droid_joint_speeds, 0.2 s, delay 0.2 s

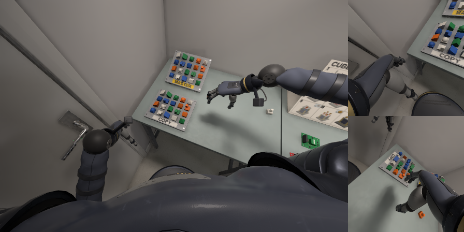R joints 86 84 -106 121 97 -39 -30, 408 -280 161, 0 0 -100, 52 85 0, 80, tips 15 -1 124, 24 94 125, 7 94 125, -10 40 66, -22 39 59. L joints -14 13 -14 140 1 -93 49, 355 154 93, -5 -32 -94, -91 -37 17, 96, tips 15 12 123, 21 -106 124, 4 -106 125, -13 -107 122, -28 -104 102. Torso joints 739. Base. Camera 114 -11 652, 47 -8 -88, -17 -99 0

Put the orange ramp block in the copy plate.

done
